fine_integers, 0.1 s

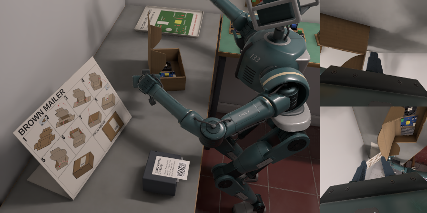R 517 -231 371, 45 51 -73, -87 9 -48, 42. L 554 -23 79, 6 -85 -52, 100 7 0, 0. Base. Camera 539 1082 946, -3 -73 -69, -100 4 1
51699,-23068,37088,-17351,16428,292,4229,55359,-2286,7878,15383,16413,-8622,0,0,0,0

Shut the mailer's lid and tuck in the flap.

51612,-18007,38060,-17202,16287,-2444,4229,55265,-4588,5285,15449,16395,-8484,42,14,-4,0
